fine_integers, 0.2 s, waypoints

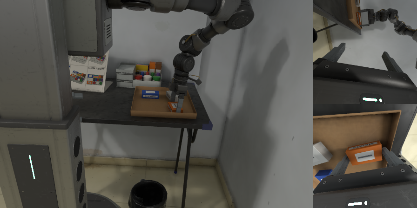R 301 -442 755, -2 9 -100, -99 -16 1, 98. L 81 -57 826, 30 -95 -9, -30 -18 94, 110. Base. Camera -674 -302 1193, 91 -5 -41, -2 -100 6
30116,-44220,75499,-23491,20000,1147,9801,8067,-5680,82587,16846,-305,4954,11000,0,0,0

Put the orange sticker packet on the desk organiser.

30126,-44219,75514,-23414,20101,982,9501,8008,-5676,82586,16843,-307,4955,11000,-6,0,2
